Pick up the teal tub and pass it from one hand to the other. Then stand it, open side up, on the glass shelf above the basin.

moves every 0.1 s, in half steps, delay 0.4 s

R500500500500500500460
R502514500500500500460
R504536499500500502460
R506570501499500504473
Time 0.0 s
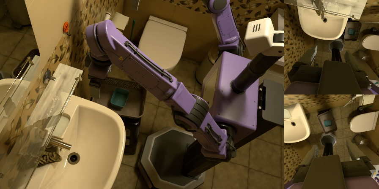C560 R525690460500600500528500596094e601670455 L494685356500600500528500596094e562672330

R508598501499500508500
R512618502497500509500
R512626502500500510500e552492548
R512630500498502511500
R510632498498502511500
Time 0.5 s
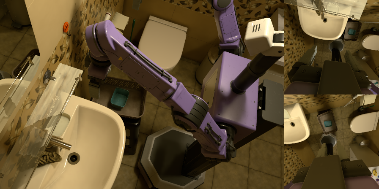C560 R525697459499600500528500596034e605669457 L494686356500600500528500596094e562672330

R512632498497502509500
R512632498499500508500
R512632498499500508500e505514534
R512630498498500511500
R512632500497502509500
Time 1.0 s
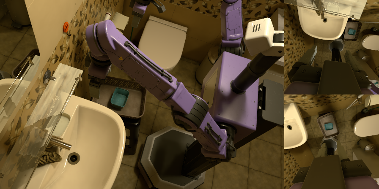C560 R528725460492600499528503596034e615667467 L494685356500600500528500596094e562673330

R512632500497502509500
R512632500499502508500
R512630498500500510500e470524513
R512630500498500511500
R512630500498500511500
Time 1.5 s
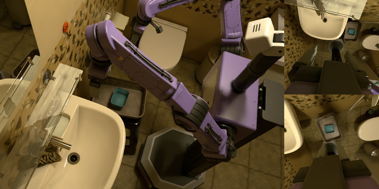C560 R530754459486599498529506596034e616670473 L494685356500600500528500596094e562672330

R512632502498502511500
R510632500500502510500
R510630498500502510500
R510630498500500510500
R512630500497500509500
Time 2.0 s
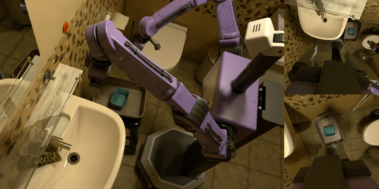C560 R533782459479598497528509595034e609675475 L494685356500600500528500596094e562672330

R512632500497500509500
R511632502498502511500
R510632500500502510500
R510630500500502510500e419604414
R508630499500502510500e431616424
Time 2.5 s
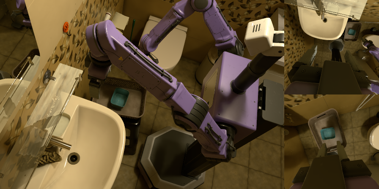C560 R535808459473596496528512595034e593684469 L494685356500600500528500596094e562672330

R502630500500500510500e446624440
R496628499499500508500
R486624498501500506500
R475618496501502504500
R471600497
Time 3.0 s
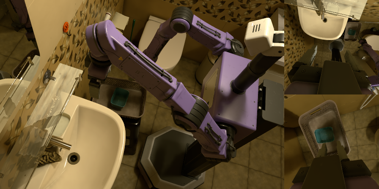C560 R538837459467594495528515595034e575703455 L494685356500600500528500596094e562672330

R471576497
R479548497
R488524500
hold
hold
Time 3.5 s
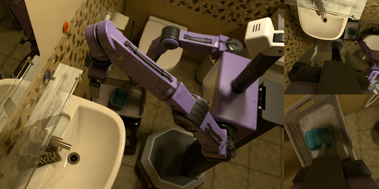C560 R535865459464593495528516595034e570730451 L494685356500600500528500596094e562672330

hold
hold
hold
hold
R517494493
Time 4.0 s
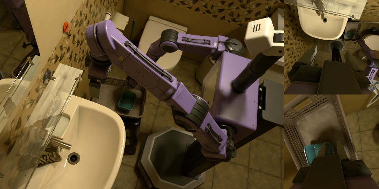C560 R533869459463593495528516595034e571737452 L494685356500600500528500596094e562672330

R538490486
R567484477
R581486475e493478471
R567516475e500506488
R535550480e505546505
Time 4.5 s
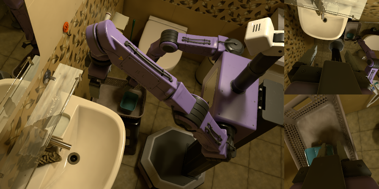C560 R534869458463593495528516595034e571736452 L494685356500600500528500596094e562672330

R504572485
R484572490
R481558495
R483544497
R492526499
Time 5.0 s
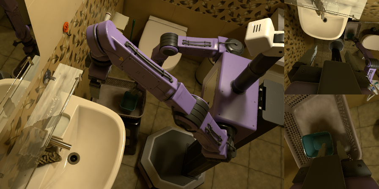C560 R546872453463593495528516595034e570736446 L495685356500600500528500596094e562672330

hold
R498502500
hold
hold
R500498500500500500472 L502500500500500500460
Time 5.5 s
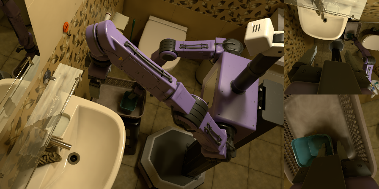C560 R543883452463593495528516595034e572748448 L494685356500600500528500596094e562673330

L502500500500500500460
R500500500 L500498500500500500460
L500498500500500500476
hold
hold
hold
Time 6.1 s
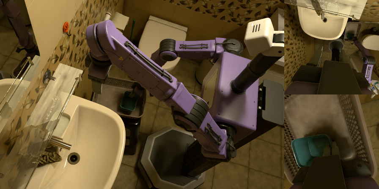C560 R543882452463593495528516595007e572748448 L495685356500600500528500596054e562673330

L500500500
R500488500
R500464500
R498430498
R493398495
R488378490500498500500
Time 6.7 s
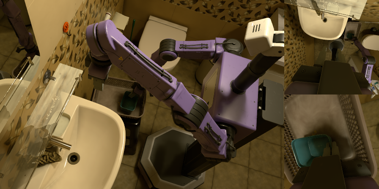C560 R543882452463593495528516595007e572748448 L495685356500600500528500596034e562673330

R481368485500496500500
R474368478500494500500
R465368473500494500500
R460370466500492500500
R456372463498492500500
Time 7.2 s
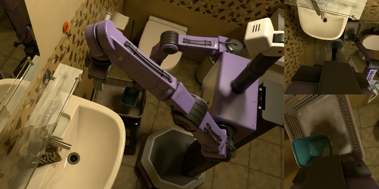C560 R541864451463593495528516595007e570733446 L494685356500600500528500596034e562673330

R453374461498492500500 L503504504500498502500
R451374461498492500500 L506514511503496508500
R451374461500492500500 L512526522506494515500
R453374461500492500500 L515538532508492523500
R453374461500492500500 L518548538509490529500
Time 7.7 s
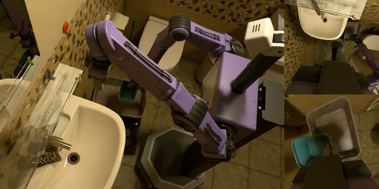C560 R535839446463593494524516596007e573706445 L494685356500600500528500596034e562673330

R451374461500490500500 L519554542511488533500
R452376463498492500500 L519558545511486533500
R452376463498492500500e543458538 L519560545513486532500e564474455
R453376461498492500500 L520560547511486533500e531490428
R451374461500490500500 L522556547514486534500e504504408
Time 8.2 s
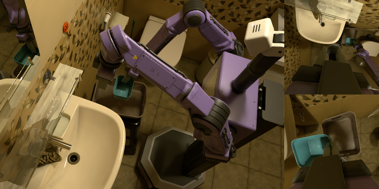C560 R524809437464593492517516597007e583687449 L497693361487599504522499598034e574664324

R451376461500492500500 L522554547514486534500e493512420
R451376461500492500500 L521554545514486534500e492514440
R451376461500492500500 L522554547511488533500e494510462
R454374463500492500500 L522554549511488533500e497506480
R454378465500492500500 L521552545511488533500e501500496
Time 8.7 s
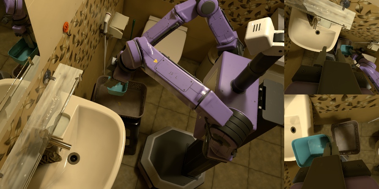C560 R513783429464593489511516598007e592677455 L501705371462592509512495599034e585659313

R456382465500492500500 L518550540511488531500e504496510
R460398468500492500500 L517542532510490525500e505494515
R469418473 L514532526507494519500e505494517
R479448483498496500500 L509520517506496511500e504496514
R489472492 Le501498506
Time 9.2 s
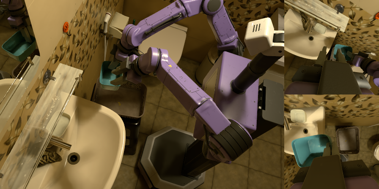C560 R503756421465593487505516599007e596675456 L506717381440579512504488599034e585661305

hold
hold
hold
L490514502e480508501
L478530503e460516500
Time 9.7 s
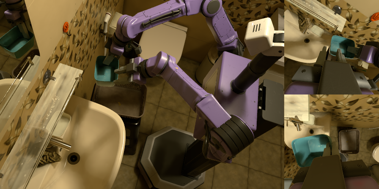C560 R498742416466593485502516599007e594675453 L508722386431571513502484599034e586660308

L461552506498500500500e434528503
L449564508e429532509
L447564509e438528518
L453556508e453522522
L462542506
L472530504
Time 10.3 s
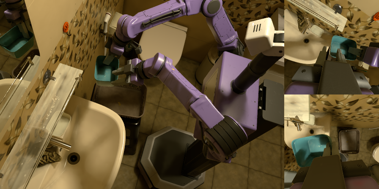C560 R498742416465593485502516599007e594675453 L505727386431571513502484599034e580662308

L484516503
L492508501
hold
L500500500
hold
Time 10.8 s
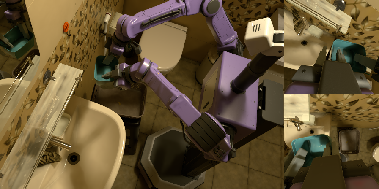C560 R497742417465593485502516599007e594675453 L496738388431571512502484599034e569667312

L502500500500500500472
hold
hold
hold
hold
hold
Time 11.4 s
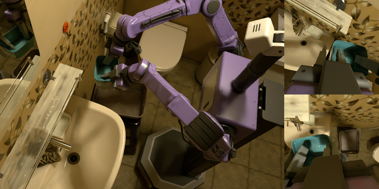C560 R497742416465593485502516599007e594675453 L495739388431571513502484599032e569667313

R500500502500500500526
hold
hold
hold
R504488501
